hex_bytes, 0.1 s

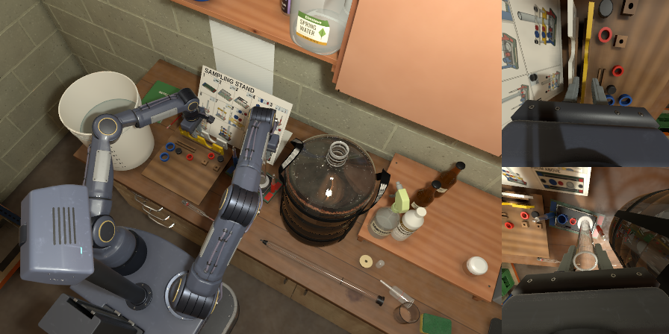R 12 1180 672, 0 100 0, 95 0 -31, 37. L -262 1345 876, 0 100 0, -50 0 -87, 23. Base. Camera 1448, -2 89 46, 100 2 0

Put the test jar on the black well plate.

80380B833800800800C13800800800800800800C95800800800
